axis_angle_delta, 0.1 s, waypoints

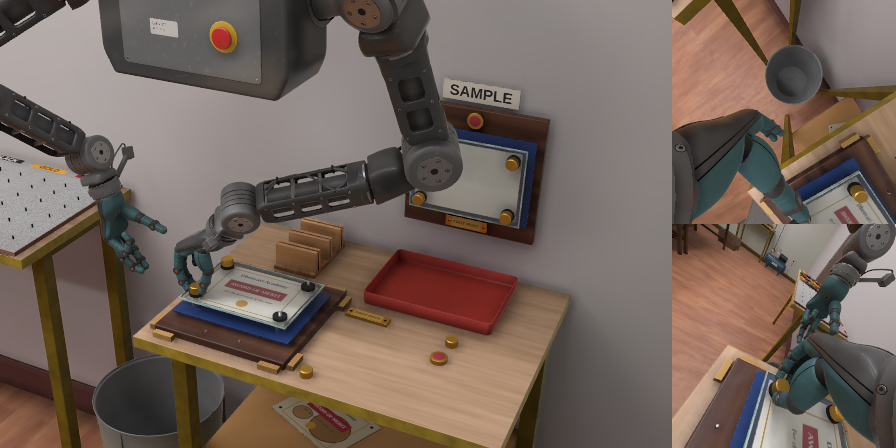R 34 101 74, 0 1 -100, 16 99 1, 15, tips 16 32 124, 24 62 125, 6 62 125, -10 40 62. L 89 240 94, 0 -87 -50, 0 -50 87, 96, tips 15 12 123, 24 -106 124, 6 -106 125, -10 -41 66. Base. Camera -1231 -764 1025, 80 36 -47, 42 -91 1

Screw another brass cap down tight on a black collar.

right position: 0.0 0.2 0.0; rotation: -0.06 0.01 -1.00 8.5; gripper: 0.1; thumb: 0.4 3.8 -1.9; index: -0.3 -1.7 -0.7; middle: -0.1 -1.8 -0.9; ring: 0.0 0.0 -0.3
left position: -0.1 0.0 0.0; thumb: 0.0 0.0 0.0; index: 0.0 0.0 0.1; middle: 0.0 0.0 0.0; ring: 0.0 0.0 0.0
base: 0.0 0.0 0.1
